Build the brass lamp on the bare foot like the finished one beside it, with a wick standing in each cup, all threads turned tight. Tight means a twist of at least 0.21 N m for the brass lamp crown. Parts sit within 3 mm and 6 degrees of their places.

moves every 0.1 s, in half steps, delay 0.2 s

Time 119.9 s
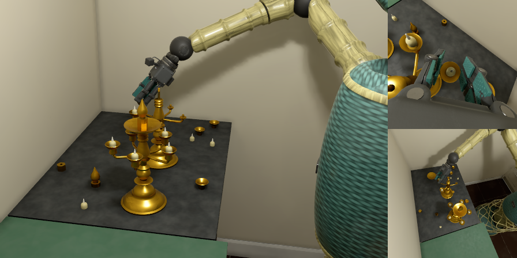C525 R452638614438577483474500596054e599552642

hold
hold
R502494500
R504490499
R506482499500498500500
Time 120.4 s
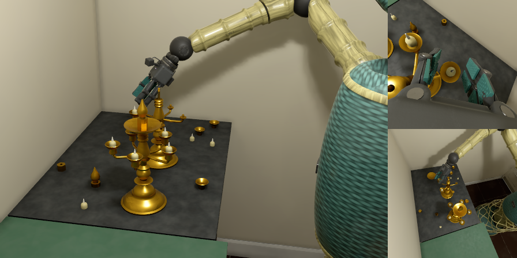C525 R452638614438577483474500596057e599552643

R503474495500494498500
R498466490500488498500
R491464481501482496497
R481464469503476493500
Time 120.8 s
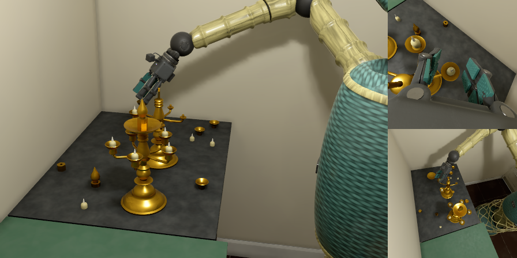C525 R453633613439577480469500595057e601553644

R470466454503470493496
R458474440503466493500
R448488427503464493500e419514474
R442506414505464493500
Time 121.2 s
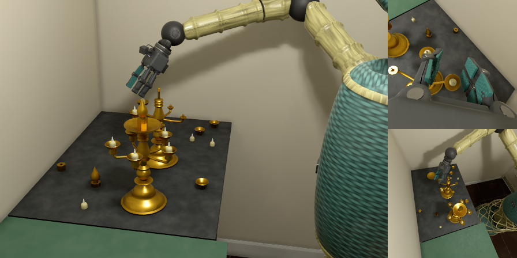C525 R447625604449581470449500586051e593557643

R440518406505466493495
R444532404505468493500
R448546403505470495500
R452558402506470497500
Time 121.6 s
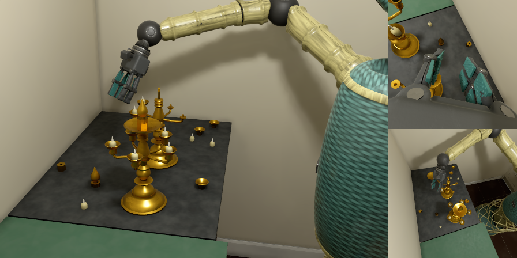C525 R435629585463585462429500570046e571562634

R458562401506472497497e415530447
R464566402506472497500
R468570404508474497500
R472574403508476497500
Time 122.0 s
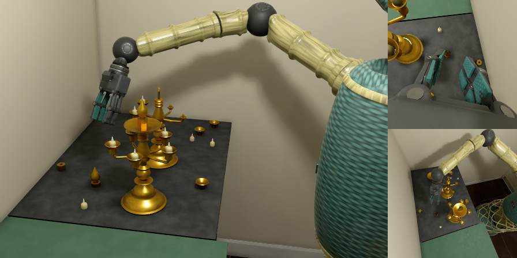C525 R425643563475587458415500552043e552569622

R478576402506478497497
R483574404504482499500
R487572407504486499500e444528442
R493564416504490499500
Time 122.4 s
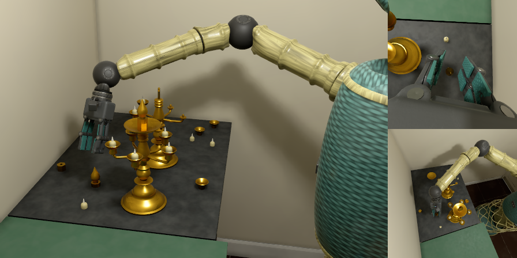C525 R420659542484590459407500537040e537579609

R496554426504492499500
R499546441
R499534456502498500500
R499522470502498500500
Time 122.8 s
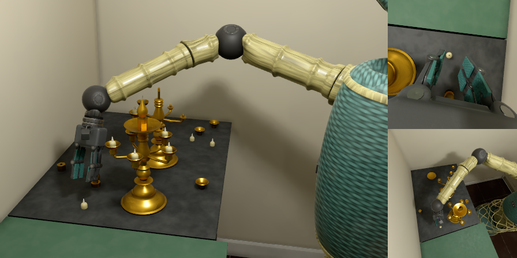C525 R419672525487591460405500531040e528583599

R499514482
R501506492
hold
hold
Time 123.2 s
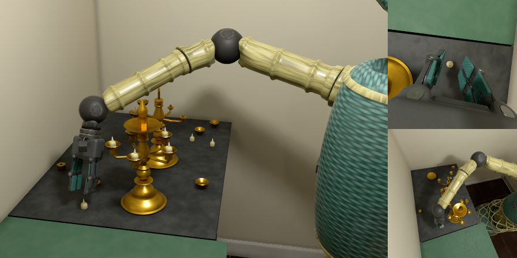C525 R419676521488591461405500530040e526585596

hold
R500500498500494500500
R499502496500488502500
R499508492500482502500
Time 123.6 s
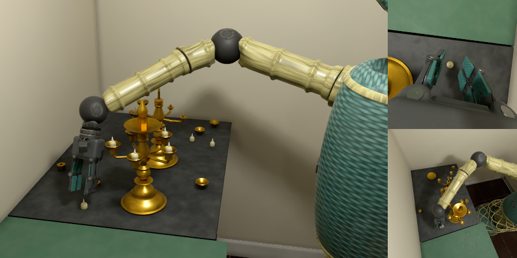C525 R419676520489591461404500529040e526585596

R498514488500476500500
R498522486500474498500
R500530486500478500500
R500532486500486500500
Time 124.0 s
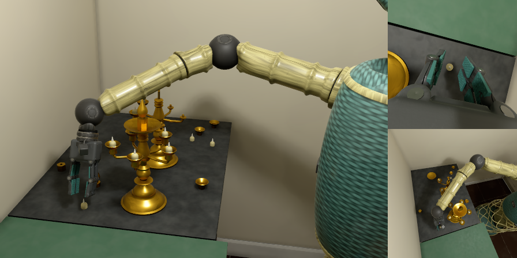C525 R418679518495591460401500512040e524592593

R500530488500492500500
R499522494
R499516496
hold
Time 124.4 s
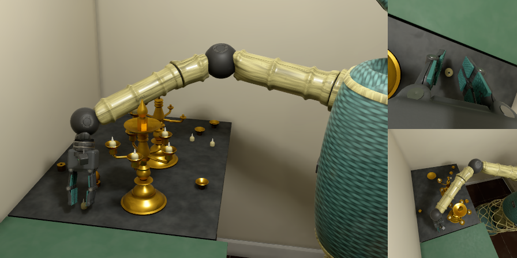C525 R418685516498591459400500505040e522596591

hold
R502498500500500500477
hold
hold
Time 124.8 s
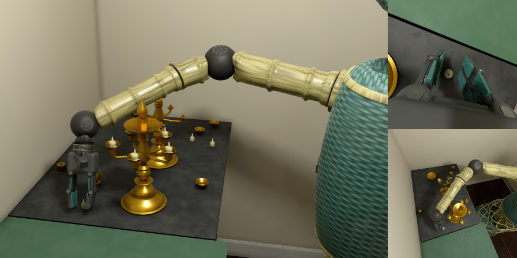C525 R418686516498591459400500505040e522598591

hold
hold
R500500500
R500500500500500500497
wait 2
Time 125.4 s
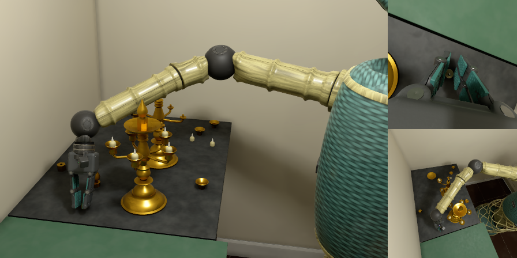C525 R418686516498591459400500505019e522598591

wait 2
R500494500
R500488502
R501476508500502500500e505480505
R503464516500506500500e510466511
R504450528500510500500
R506438539500512500500
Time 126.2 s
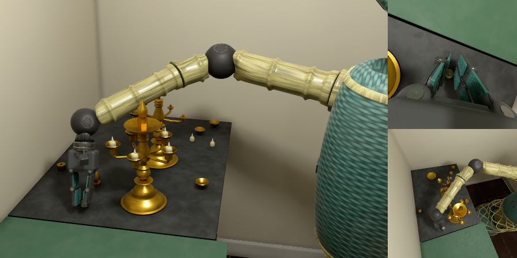C525 R418683517498591459400500506019e522596591

R508422551500516500500
R510410563500520500500
R514404573500522500500
R517404578500524498500
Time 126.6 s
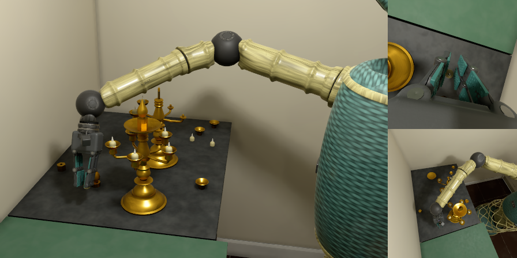C525 R420667527493591460401500517019e530582601

R525408579500526498500e558430545
R534416576500526500500
R550424569500524500500
R565438565500524498500
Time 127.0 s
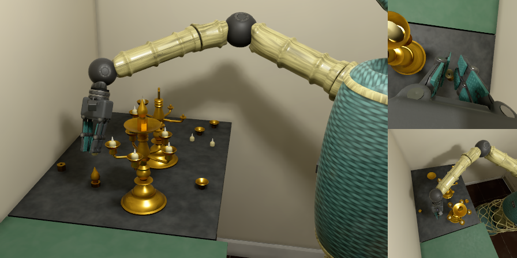C525 R424647544485591462407500536019e543567612

R580450560502522498500
R593460552502520500500
R606474544500520500500e605448550
R615490536500520498500
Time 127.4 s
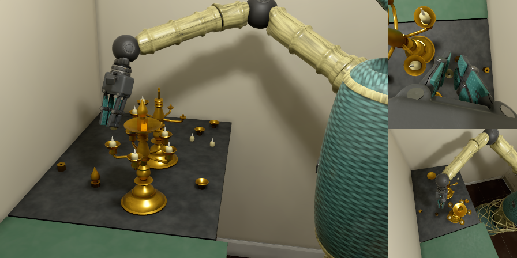C525 R437635556479591465413500550019e558558622

R614508526500520498500
R610522517500518498500
R604538504502516498500
R600554494502516498500
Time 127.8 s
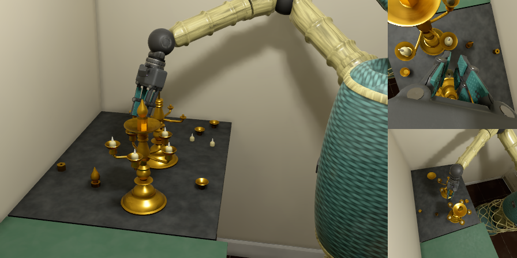C525 R464633565473591469424499565019e586547634

R594572483500516498500
R592584477500516498500e523476494
R589590472500516498500
R584588470500514498500
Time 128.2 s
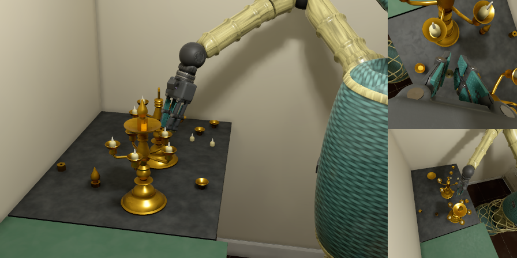C525 R483644564469591472431499573019e595544637

R578584471502512498500
R571574476502512498500
R559562478500512498500
R546548483500508500500
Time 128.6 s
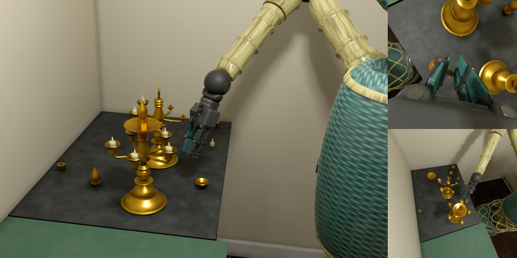C525 R504666558467591476441499580019e592534629

R535536488500506500500
R523524494
R512512496500502498500
hold
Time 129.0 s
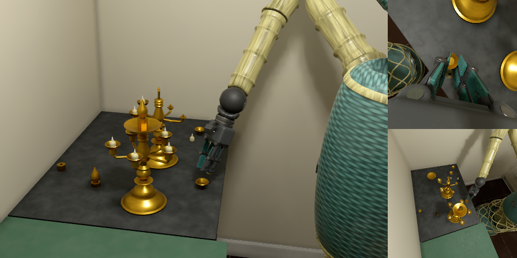C525 R513675555465591477446500584019e590538630

R498500498502500500500
hold
R500500500
hold
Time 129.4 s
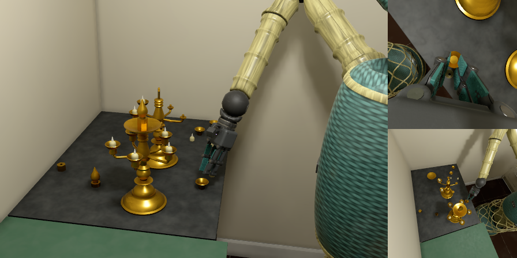C525 R514676554465591478446500584019e589538630

R497500496
R491502495
R483504493
R478506489
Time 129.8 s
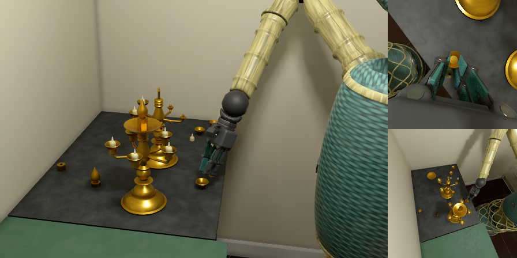C525 R513676554465591478446500584019e588538630

R474508488
R474510490
R480512491
R487512492
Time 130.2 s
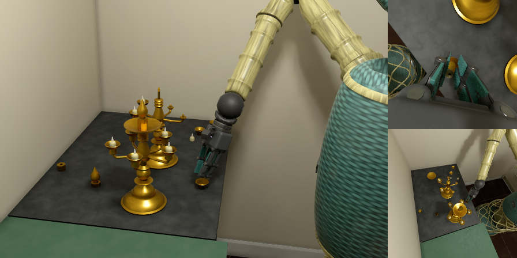C525 R508678552466591478446500584019e582540627

R493510497
R498508498
R500506500
R500504500
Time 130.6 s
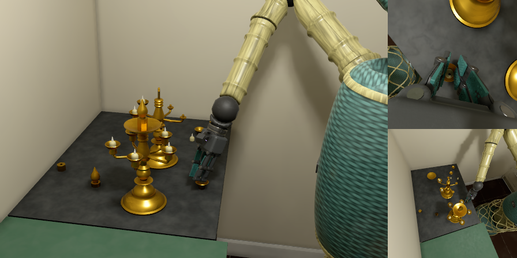C525 R506681551466591478446500584019e579542628

hold
R500500498500500500540
R500498500500500500540
R500498500500500500540
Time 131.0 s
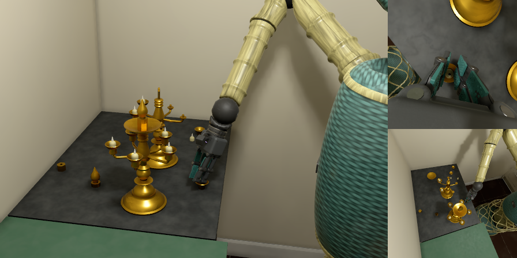C525 R506682551465591478446500584019e579543628

R500500500500500500529
hold
hold
hold
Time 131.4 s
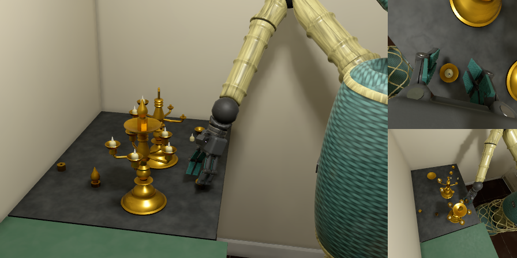C525 R506681551466591478446500584064e579543628

hold
R500502500
R502506500
R504510501
R504514501
R504514501
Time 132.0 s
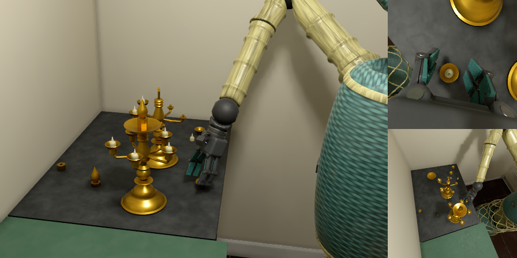C525 R506683551465591478446500584064e579544629

R504510501
hold
hold
R500500498500500500469
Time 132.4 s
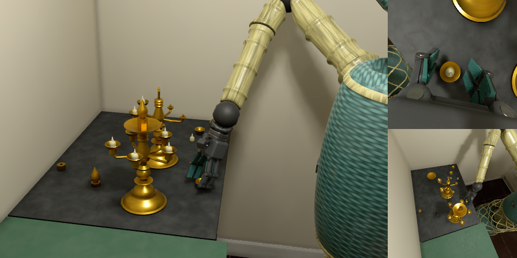C525 R507685552465591478446500584064e579547630

hold
hold
hold
hold
